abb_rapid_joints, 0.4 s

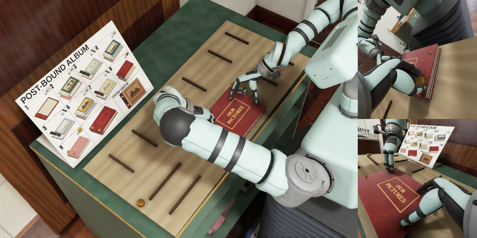R joints 68 73 -78 131 50 -34 97, 413 -83 48, -19 54 -82, 94 34 1, 52, tips 13 -8 104, 13 77 107, 6 36 62. L joints 118 45 -129 91 -24 61 48, 456 93 51, -1 -3 -100, 63 78 -3, 16, tips 13 -26 104, 21 -54 105, 4 -54 105. Torso joints 199. Base. Camera -5 711 1226, 38 -42 -82, -80 -60 -6
T_ROB_R: MoveAbsJ [68.3,73.1,-77.6,131.4,50.0,-34.3,97.1], vmax, fine, tool0;
T_ROB_R: g_MoveTo 52.1;
T_ROB_R: Set_thumb [12.9,-8.3,103.9];
T_ROB_R: Set_index [13.3,76.8,106.8];
T_ROB_R: Set_middle [5.7,36.1,62.0];
T_ROB_L: MoveAbsJ [118.2,44.7,-129.4,90.9,-24.4,61.0,48.2], vmax, fine, tool0;
T_ROB_L: g_MoveTo 15.6;
T_ROB_L: Set_thumb [12.6,-25.7,103.8];
T_ROB_L: Set_index [20.8,-54.0,105.4];
T_ROB_L: Set_middle [4.4,-53.9,105.1];
Set_torso [198.6];
Set_base [0.0,0.0,0.0];

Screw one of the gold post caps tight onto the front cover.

T_ROB_R: MoveAbsJ [68.6,72.8,-78.2,131.0,51.0,-34.5,96.8], vmax, fine, tool0;
T_ROB_R: g_MoveTo 51.4;
T_ROB_R: Set_thumb [12.8,-8.4,104.1];
T_ROB_R: Set_index [10.5,75.8,105.8];
T_ROB_R: Set_middle [5.7,36.1,61.9];
T_ROB_L: MoveAbsJ [117.4,28.9,-127.5,74.6,-52.6,97.9,3.9], vmax, fine, tool0;
T_ROB_L: g_MoveTo 2.3;
T_ROB_L: Set_thumb [13.7,-34.4,100.9];
T_ROB_L: Set_index [18.7,-47.2,103.4];
T_ROB_L: Set_middle [5.2,-49.9,103.2];
Set_base [0.1,0.1,0.0];
